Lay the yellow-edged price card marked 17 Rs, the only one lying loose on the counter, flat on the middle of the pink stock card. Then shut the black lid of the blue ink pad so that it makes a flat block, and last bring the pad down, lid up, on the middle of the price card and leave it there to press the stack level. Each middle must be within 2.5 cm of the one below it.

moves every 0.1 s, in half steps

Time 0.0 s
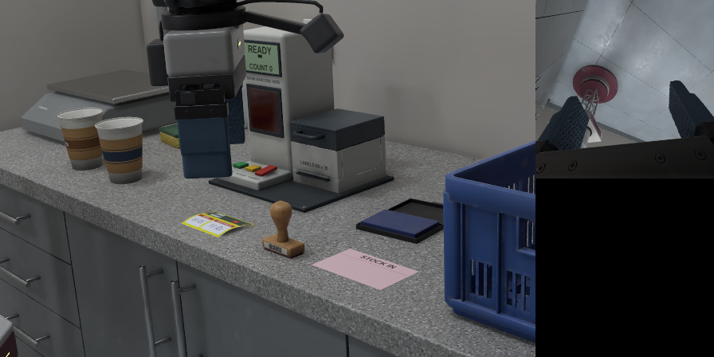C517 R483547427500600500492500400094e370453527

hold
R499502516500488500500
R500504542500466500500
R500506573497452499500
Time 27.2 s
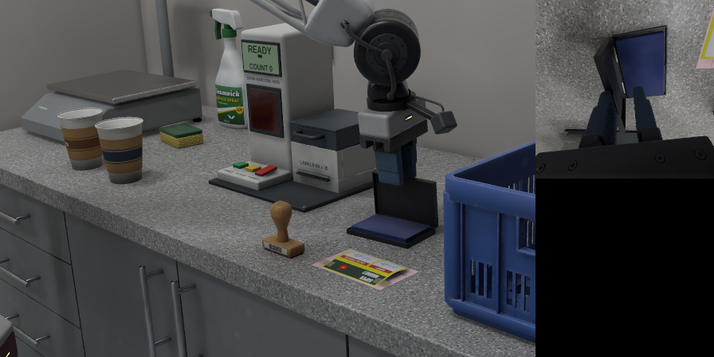C517 R538593549508599509431512428022e401463558

R472512469520500481500
R474516470515500486500
R476520474
R479518479503500496500
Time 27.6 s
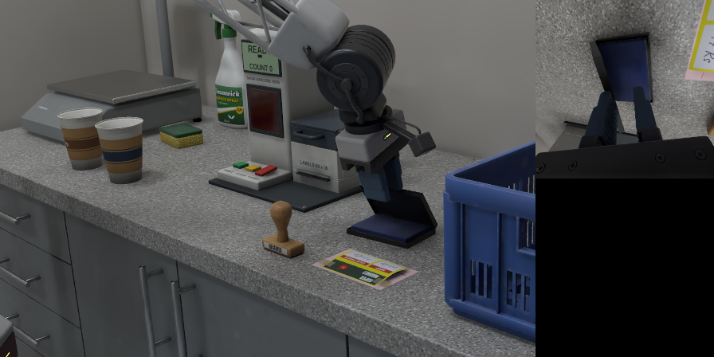C517 R533597543519596520433527430022e395462554

R488512488
hold
hold
hold
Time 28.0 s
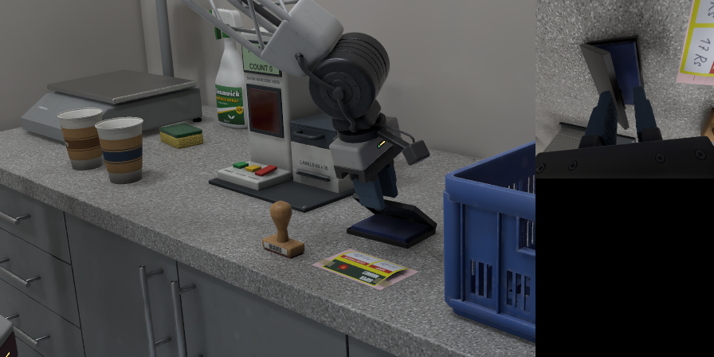C517 R531598542519596520434528431022e394462553

R500500500
hold
hold
R508512507493500508500
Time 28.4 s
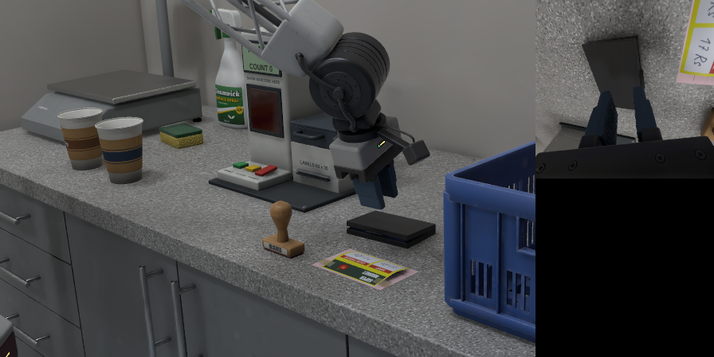C517 R531598542519596520434528431022e394462553

R513524514485498514500
R515536517482498518500
R513536514482498518500
R508536507482498518500
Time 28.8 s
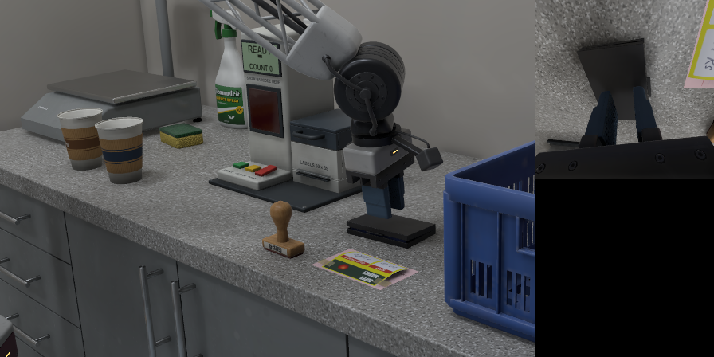C517 R534603544509599510432514428022e403465556

R503528501481498516500
R500522500
R500516500495500504500
R500512500
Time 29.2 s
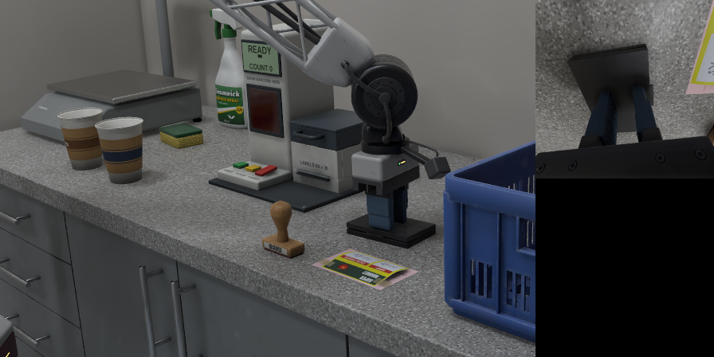C517 R534609545500600500432500426022e408468557

R500514500500500500500
hold
R498508501500500500540
R498500501500500500540
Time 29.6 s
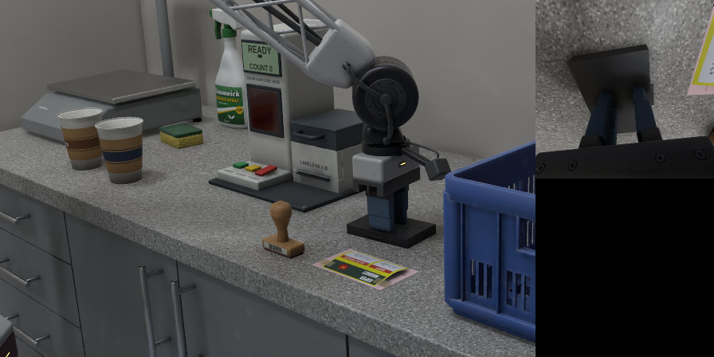C517 R534609545500600500432500426022e408468557

R500488500500500500540
R508480494500500500540
R517476489500500500540
R526484485500500500540
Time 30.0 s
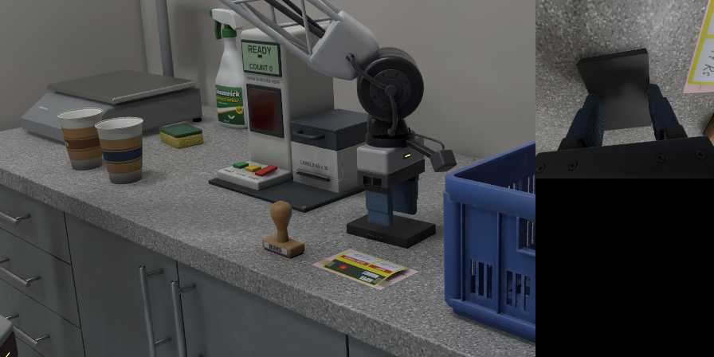C517 R537605544500600500432500426057e408467557

R531492482500500500540
R533498482500500500532
R528500484
R517502489
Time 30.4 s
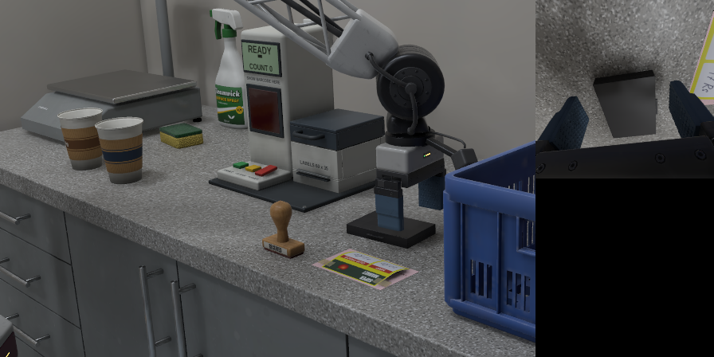C517 R543605540499600500432499426094e412470555

hold
hold
hold
R496516502500502500500
R496530500
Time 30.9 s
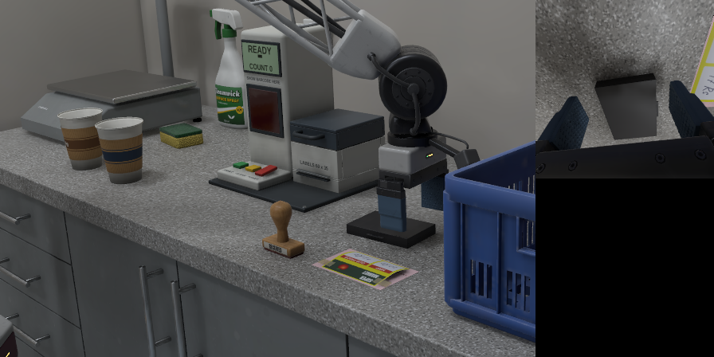C517 R543606540500600500432500427094e413470555

R496536500500504500500
R497528499500504500473
R500518500
R502508499
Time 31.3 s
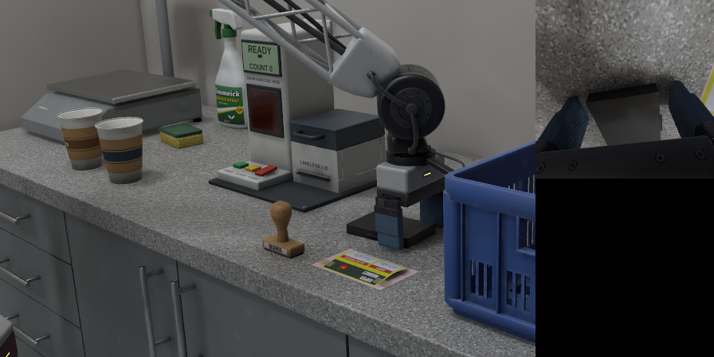C517 R542612540500600500431499428094e415472555

hold
R500502500
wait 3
R500500500500500500495
hold
hold
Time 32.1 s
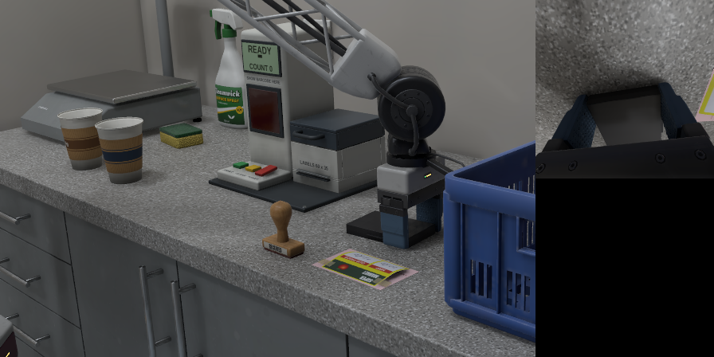C517 R543612540500600500431499428072e416472555

R500484500500504500500
R502466495500506500500
R506452479502506499500
R507452463502506499500
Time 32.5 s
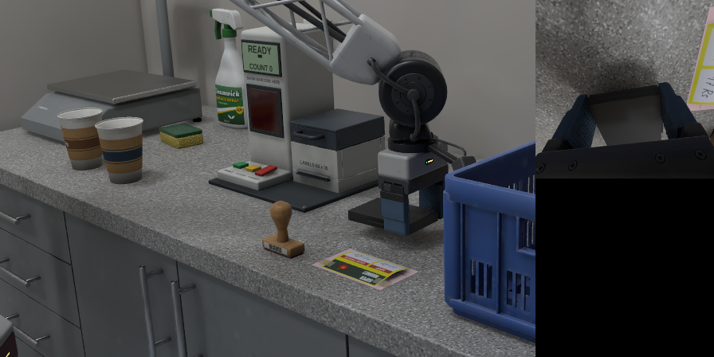C517 R543605537500600500428500431072e413471554

R508466452500508500500
R510484446
R509496451500506500500
R507498459
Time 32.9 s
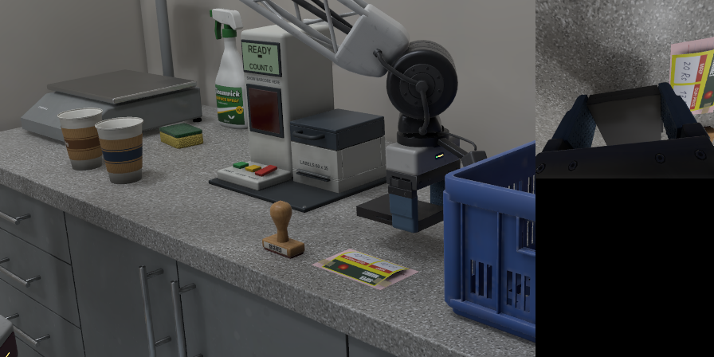C517 R545602526500600500425500434072e413470550

R505500478
hold
hold
hold
R484500486
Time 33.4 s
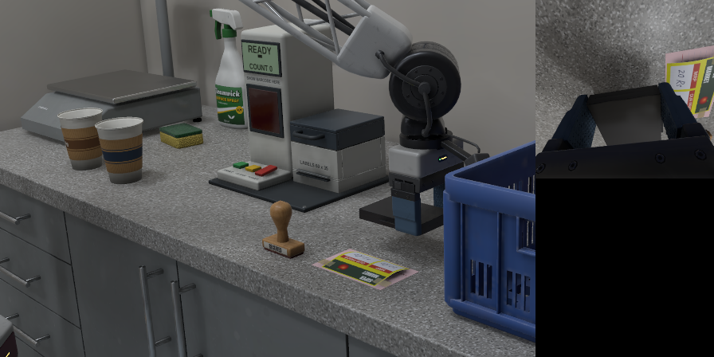C517 R545602524500600500425500434072e414471549

R469500468
R455498453500502500500
R447500446
R448508448
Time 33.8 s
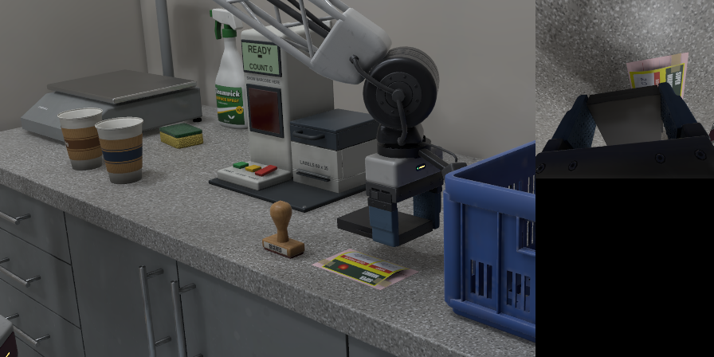C517 R535602515501600500424500435072e408468546

R455518453
R469526468
R481532480
R491532491
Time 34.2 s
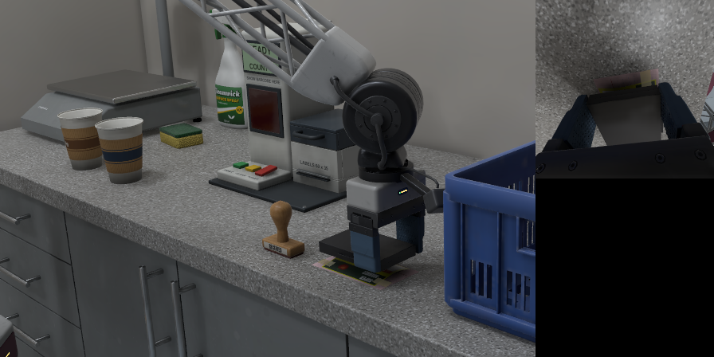C517 R530608508500600500424500435072e406468543

R496526497
R500516500
R500508500500500500520
R500502500
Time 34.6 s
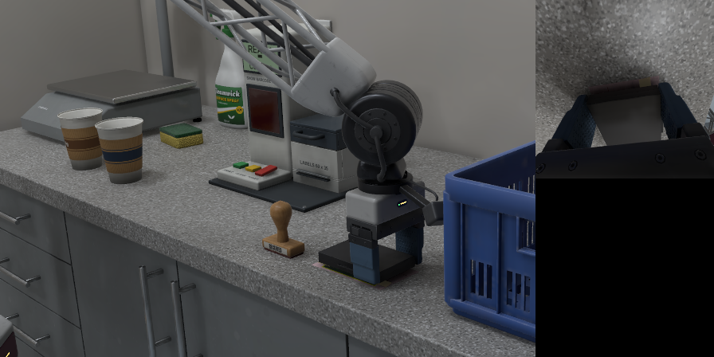C517 R529611508500600500424500435072e407469542

hold
hold
hold
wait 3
R500478500
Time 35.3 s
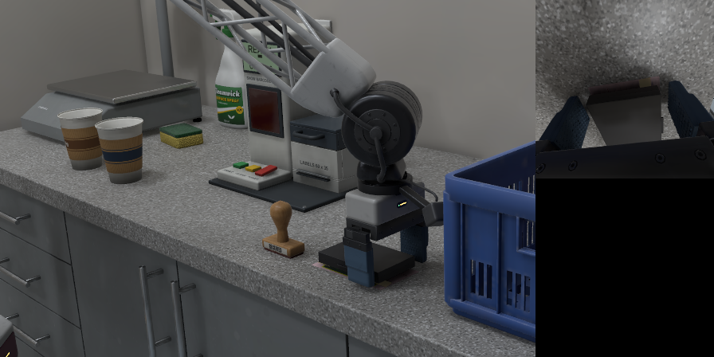C517 R529611508500600500424500435092e407469542

R500454500
R500430500
R500420500
R500412500
